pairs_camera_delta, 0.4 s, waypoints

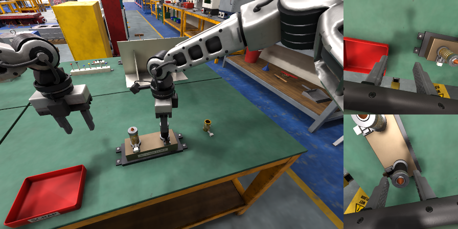R -27 30 517, 0 76 65, -7 -65 76, 48. L -265 37 424, 0 76 65, 97 -15 17, 50. Base. Camera 1287, 0 -76 -65

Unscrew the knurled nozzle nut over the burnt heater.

R: position x=+0 y=+0 z=+0 rotation rx=+0.0 ry=+0.3 rz=-0.4 grip=-36 | L: position x=+0 y=+0 z=+0 | base forward=+0 left=+0 turn_left=+0.0
